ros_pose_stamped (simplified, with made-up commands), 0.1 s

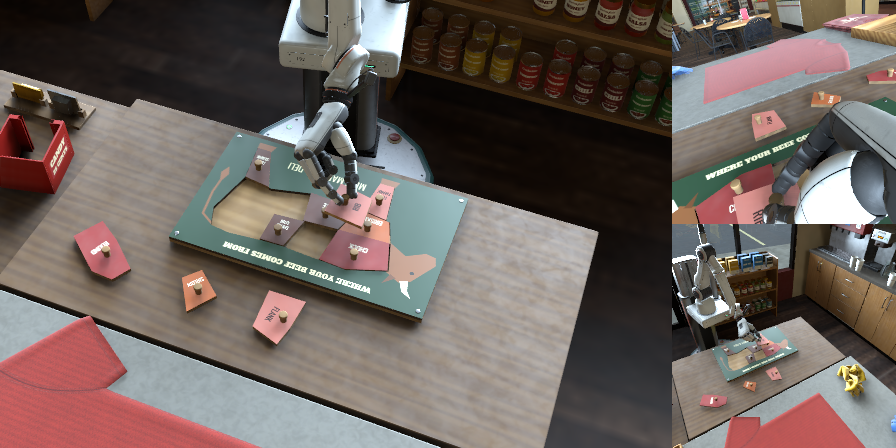R 614 111 97, 55 47 -69, 65 -76 0, 4, tips 21 46 176, 23 79 178, 9 64 89, -15 61 79, -31 60 72. Base. Camera 1810 266 1487, -62 -9 -78, -15 99 1
pose: {position: {x: 0.6143, y: 0.1110, z: 0.0968}, orientation: {x: -0.863, y: -0.319, z: -0.367, w: 0.136}}
gripper: {position: 0.0037}
thumb: {thumb_x: 0.0214, thumb_y: 0.0464, thumb_z: 0.1764}
index: {index_x: 0.0228, index_y: 0.0790, index_z: 0.1783}
middle: {middle_x: 0.0091, middle_y: 0.0639, middle_z: 0.0892}
ring: {ring_x: -0.0148, ring_y: 0.0611, ring_z: 0.0794}
little: {little_x: -0.0313, little_y: 0.0599, little_z: 0.0724}
base: {forward: 0.0000, left: 0.0000, turn_left: 0.000}

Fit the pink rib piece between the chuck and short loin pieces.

pose: {position: {x: 0.6199, y: 0.1061, z: 0.0969}, orientation: {x: -0.848, y: -0.359, z: -0.358, w: 0.157}}
gripper: {position: 0.0000}
thumb: {thumb_x: 0.0226, thumb_y: 0.0614, thumb_z: 0.1725}
index: {index_x: 0.0248, index_y: 0.0641, index_z: 0.1731}
middle: {middle_x: 0.0090, middle_y: 0.0638, middle_z: 0.0889}
ring: {ring_x: -0.0151, ring_y: 0.0616, ring_z: 0.0790}
little: {little_x: -0.0302, little_y: 0.0590, little_z: 0.0731}
base: {forward: 0.0001, left: 0.0001, turn_left: 0.000}
